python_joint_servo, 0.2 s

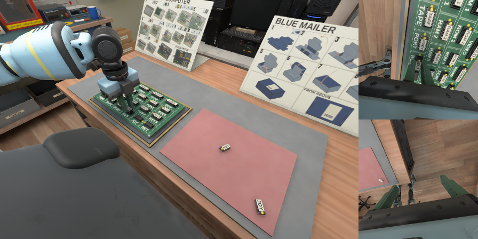R joints 151 57 -87 103 -65 114 -128, 436 -317 283, 0 0 -100, 0 -100 0, 110. L joints 115 88 -82 120 92 -93 122, 386 447 57, 0 0 -100, 100 0 0, 15. Torso joints 375. Base. Head 39 46. Camera 188 51 417, 53 44 -73, 63 -77 0
right.servo_j([2.641, 0.999, -1.526, 1.799, -1.133, 1.989, -2.241])
right.gripper.move(0.110)
left.servo_j([2.009, 1.540, -1.431, 2.098, 1.600, -1.628, 2.128])
left.gripper.move(0.015)
torso.move(0.375)
base.move(0.000, 0.000, 0.000)
head.move(0.686, 0.811)

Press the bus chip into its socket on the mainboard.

left.servo_j([2.008, 1.537, -1.431, 2.097, 1.598, -1.631, 2.135])
left.gripper.move(0.008)
head.move(0.684, 0.811)
